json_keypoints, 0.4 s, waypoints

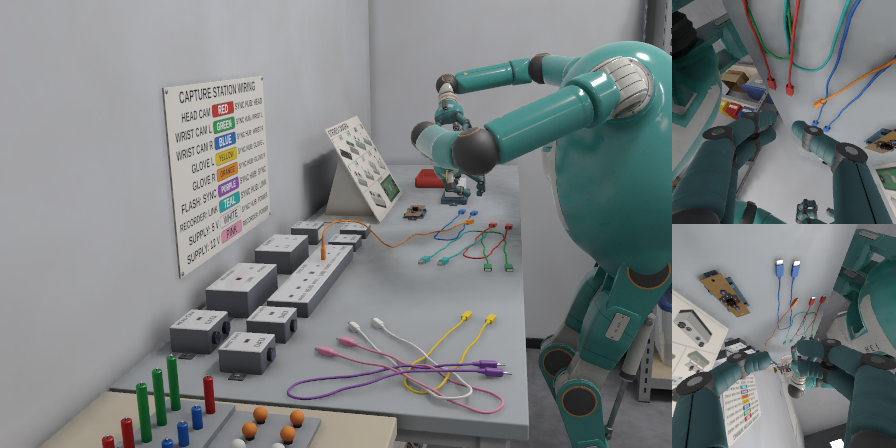R 415 -309 1002, -12 74 -67, -97 7 25, 25, tips 0 -22 129, 12 20 130, -12 21 130. L 328 -18 915, -43 -61 -67, 90 -24 -36, 16, tips 0 17 146, 12 -16 147, -12 -16 147. Base. Camera 199 1800 1275, 26 -94 -24, -97 -26 -3
{"right": {"points": [429.1, -397.1, 1082.3, 436.8, -310.3, 996.7, 393.0, -307.3, 1007.9], "thumb": [0.0, -21.7, 129.3], "index": [11.5, 20.4, 130.4], "middle": [-11.5, 21.0, 130.4]}, "left": {"points": [379.1, 55.7, 995.4, 344.3, -21.8, 908.8, 311.7, -13.2, 921.7], "thumb": [0.0, 17.3, 145.5], "index": [11.5, -16.0, 146.6], "middle": [-11.5, -16.0, 146.6]}, "base": [0.0, 0.0, 0.000]}

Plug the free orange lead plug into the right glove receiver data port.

{"right": {"points": [429.0, -396.4, 1082.8, 437.2, -310.0, 997.0, 393.1, -306.8, 1008.1], "thumb": [0.0, -22.5, 129.3], "index": [11.5, 20.3, 130.5], "middle": [-11.5, 20.8, 130.2]}, "left": {"points": [379.8, 56.4, 995.3, 345.0, -21.1, 908.6, 312.3, -12.5, 921.7], "thumb": [0.0, 17.6, 145.6], "index": [11.5, -16.3, 146.7], "middle": [-11.5, -16.3, 146.7]}, "base": [4.3, -37.6, 0.000]}
